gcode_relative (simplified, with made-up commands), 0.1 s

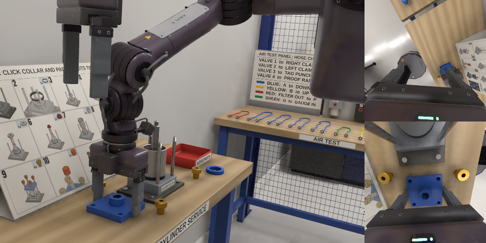R 478 74 14, 0 0 -100, -100 -2 0, 83. L 392 273 287, 0 0 -100, 86 -50 0, 110. Base. Camera 26 678 358, 45 -87 -21, -88 -48 8

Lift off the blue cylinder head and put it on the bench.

T1 G91 G1 X0.0 Y0.0 Z0.0 A0.0 B0.0 C0.0 S100.5
